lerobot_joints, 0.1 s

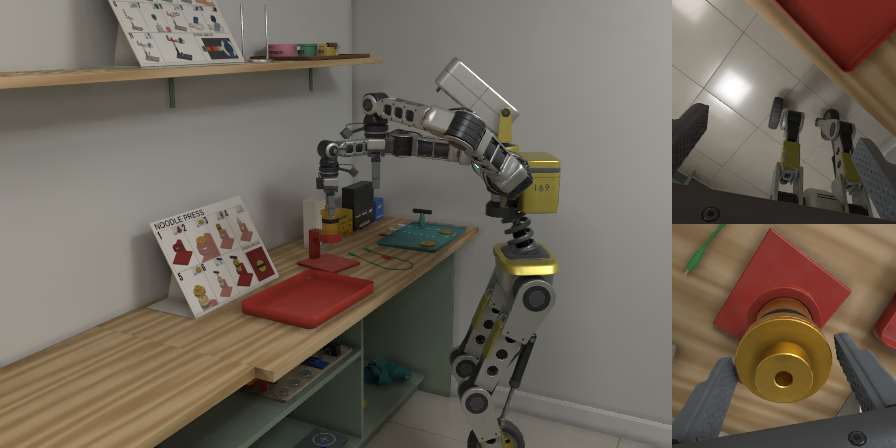R joints 95 24 -94 58 -85 91 26, 577 -182 201, -1 0 -100, -14 99 0, 75. L joints 137 44 -115 93 -58 98 -136, 428 232 385, 0 0 -100, 0 -100 0, 110. Torso joints 431. Base. Camera 455 2168 757, 4 -97 -25, -100 -4 -1
{"right_j1.pos": 94.9, "right_j2.pos": 23.9, "right_j3.pos": -94.4, "right_j4.pos": 57.9, "right_j5.pos": -84.7, "right_j6.pos": 90.9, "right_j7.pos": 25.8, "right_grip.pos": 68, "left_j1.pos": 136.6, "left_j2.pos": 44.2, "left_j3.pos": -114.9, "left_j4.pos": 93.0, "left_j5.pos": -57.7, "left_j6.pos": 98.1, "left_j7.pos": -136.0, "left_grip.pos": 100, "t1.pos": 430.8, "forward.pos": 0.0, "left.pos": 0.0, "turn_left.pos": 0.0}

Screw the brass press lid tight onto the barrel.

{"right_j1.pos": 94.4, "right_j2.pos": 24.2, "right_j3.pos": -93.5, "right_j4.pos": 58.0, "right_j5.pos": -85.3, "right_j6.pos": 91.2, "right_j7.pos": -2.8, "right_grip.pos": 68, "left_j1.pos": 136.6, "left_j2.pos": 44.2, "left_j3.pos": -114.9, "left_j4.pos": 93.0, "left_j5.pos": -57.7, "left_j6.pos": 98.1, "left_j7.pos": -136.0, "left_grip.pos": 100, "t1.pos": 430.8, "forward.pos": 0.0, "left.pos": 0.0, "turn_left.pos": 0.0}
